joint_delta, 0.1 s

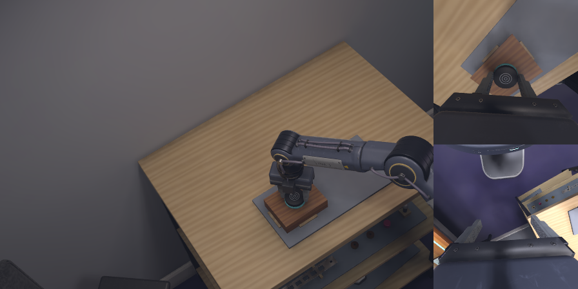R joints -24 27 25 90 -24 82 55, 377 9 252, 0 0 -100, 0 100 0, 110. L joints 31 48 -37 49 15 73 100, 438 652 71, 0 0 -100, -40 -92 0, 54. Torso joints 515. Camera -468 697 1563, 60 8 -80, -10 -98 -18

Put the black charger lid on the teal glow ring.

L521487560505450492200494
